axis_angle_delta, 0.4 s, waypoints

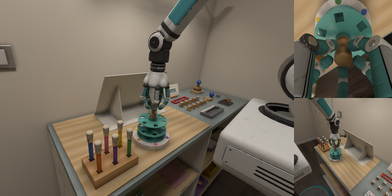R 470 45 177, 0 0 -100, -99 12 0, 36, tips 0 -26 146, 24 -7 146, 15 21 146, -15 21 147, -24 -8 146. Base. Camera 111 480 420, 64 -69 -35, -71 -70 8

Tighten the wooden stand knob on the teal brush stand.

position: 0.0 0.0 -0.1; rotation: 0.02 -0.04 -1.00 4.3; gripper: 2.5; thumb: 0.0 0.4 0.0; index: -0.4 0.1 0.0; middle: -0.3 -0.4 0.0; ring: 0.4 -0.5 0.0; little: 0.4 0.1 0.0
base: 0.0 0.0 0.0
